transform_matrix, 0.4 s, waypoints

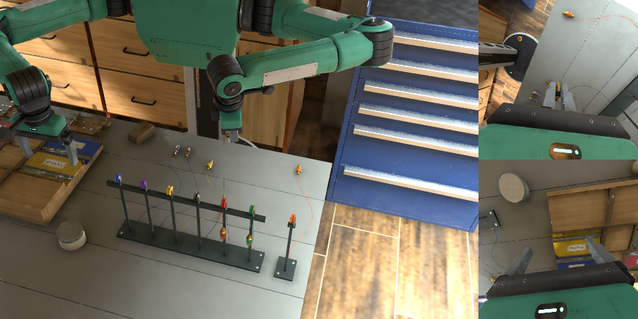R 668 -183 140, 0 0 -100, 0 -100 0, 110. L 517 240 171, -23 3 -97, 94 26 -22, 12. Camera 1404 437 957, -71 -14 -69, -22 98 2
right matrix: 1.000 -0.001 -0.002 0.668 -0.001 -1.000 -0.001 -0.183 -0.002 0.001 -1.000 0.140; gripper: 0.110
left matrix: -0.248 0.940 -0.233 0.517 0.964 0.263 0.033 0.240 0.093 -0.217 -0.972 0.171; gripper: 0.012

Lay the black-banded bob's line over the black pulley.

right matrix: 1.000 -0.001 -0.001 0.668 -0.001 -1.000 -0.001 -0.183 -0.001 0.001 -1.000 0.139
left matrix: 0.442 0.896 -0.043 0.561 0.897 -0.442 0.006 0.242 -0.013 -0.041 -0.999 0.229; gripper: 0.000
